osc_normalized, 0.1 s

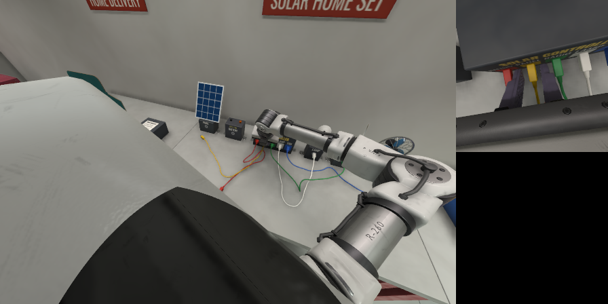R 756 306 53, 48 19 -86, 36 -93 -1, 26. Base. Camera 229 56 546, 51 48 -71, 69 -73 0

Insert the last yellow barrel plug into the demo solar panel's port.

[-0.010, -0.004, 0.019, 0.000, 0.000, 0.000, 0.53, 0.000, 0.000, 0.000]
